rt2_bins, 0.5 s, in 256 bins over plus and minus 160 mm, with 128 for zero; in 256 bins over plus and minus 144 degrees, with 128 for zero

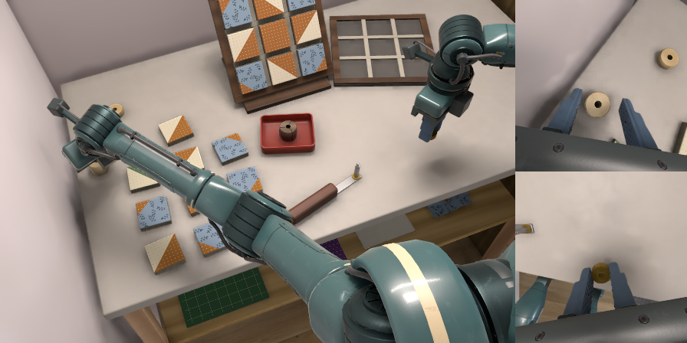R 472 -28 94, 0 0 -100, 60 -80 0, 23. L 593 607 52, 47 30 -83, 54 -84 0, 50. Base. Camera -79 356 837, 58 -6 -81, -18 -98 -6

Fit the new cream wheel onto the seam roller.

0 128 128 128 128 128 128 255 128 129 104 128 128 128 143 128 128 128
